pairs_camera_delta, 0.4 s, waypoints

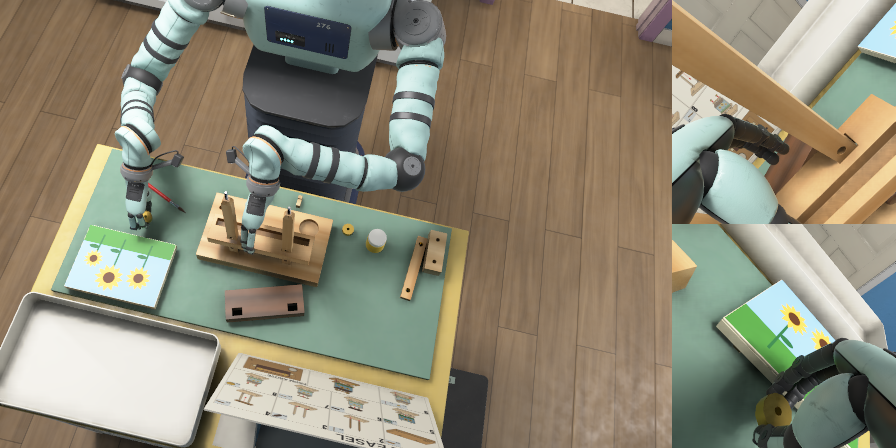R -431 -16 1350, -8 40 91, -21 89 -41, 21, tips 12 22 104, 20 55 106, 5 55 105. L -172 13 1260, -5 40 91, 21 -89 40, 74, tips 12 4 105, 20 -83 106, 6 -83 105. Base. Camera 1312, 9 -40 -91

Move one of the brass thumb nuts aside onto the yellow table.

R: position x=+43 y=-57 z=+27 rotation rx=+0.9 ry=-5.2 rz=-10.8 grip=-15 thumb thumb_x=+2 thumb_y=+15 thumb_z=-5 index index_x=-1 index_y=-9 index_z=-2 middle middle_x=+0 middle_y=-7 middle_z=-2 | L: position x=+0 y=+0 z=+0 grip=+1 thumb thumb_x=+0 thumb_y=+0 thumb_z=+0 index index_x=+0 index_y=+0 index_z=+0 middle middle_x=+0 middle_y=+0 middle_z=+0 | base forward=+0 left=+0 turn_left=+0.0
